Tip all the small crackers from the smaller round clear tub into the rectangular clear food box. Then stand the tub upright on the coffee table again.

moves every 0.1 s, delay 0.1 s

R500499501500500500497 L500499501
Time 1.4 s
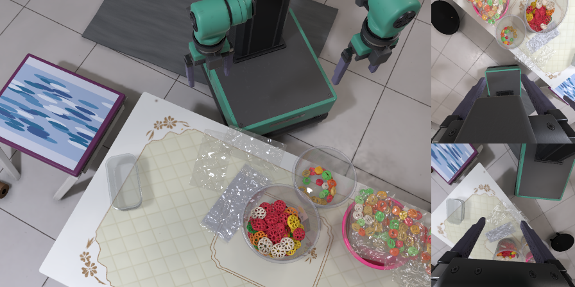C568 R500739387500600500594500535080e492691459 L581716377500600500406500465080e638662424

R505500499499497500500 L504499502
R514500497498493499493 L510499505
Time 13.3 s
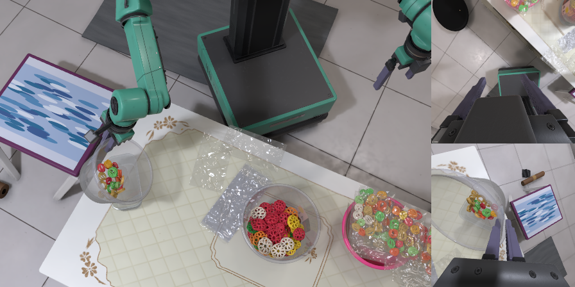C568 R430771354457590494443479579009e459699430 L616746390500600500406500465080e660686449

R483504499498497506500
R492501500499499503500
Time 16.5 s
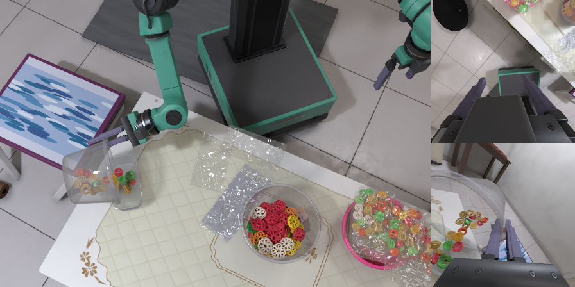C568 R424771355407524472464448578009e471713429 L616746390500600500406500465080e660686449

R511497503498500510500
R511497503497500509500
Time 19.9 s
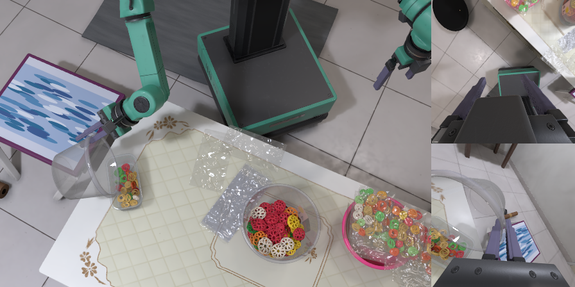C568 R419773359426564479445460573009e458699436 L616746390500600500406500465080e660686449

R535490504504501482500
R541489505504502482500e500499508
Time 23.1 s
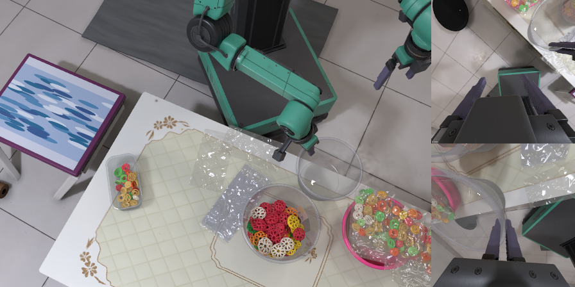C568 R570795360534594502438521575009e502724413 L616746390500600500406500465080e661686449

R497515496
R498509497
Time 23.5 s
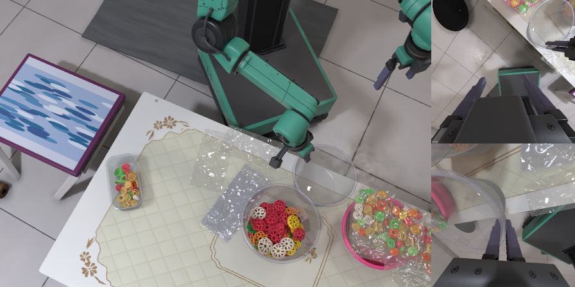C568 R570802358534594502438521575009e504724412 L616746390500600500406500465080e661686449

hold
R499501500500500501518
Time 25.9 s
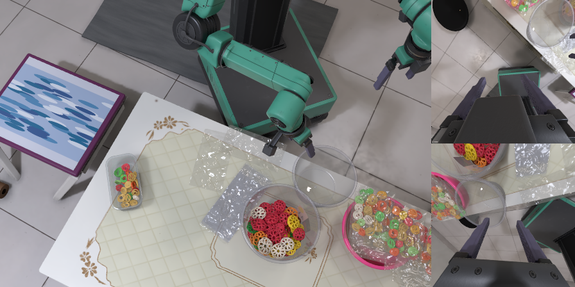C568 R562776358533594502437521575061e493721412 L616746390500600500406500465080e661686449

hold
hold
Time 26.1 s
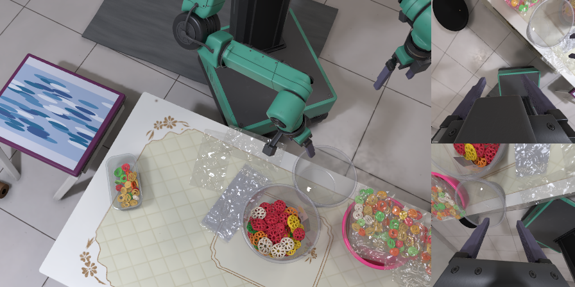C568 R562776358533594502437521575061e493721412 L616746390500600500406500465080e661686449

done
